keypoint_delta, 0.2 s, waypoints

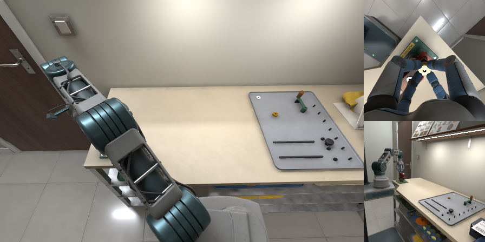R -356 569 431, 1 100 0, 1 0 100, 21, tips 0 -20 156, 20 0 156, 0 20 156, -19 0 156. Base. Head -3 52. Camera 734, 0 78 62, 100 0 0

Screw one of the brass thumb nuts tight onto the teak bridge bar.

R500500500488501520511500484t500508496i489498495m501487494r511498495 B500500500 E500500
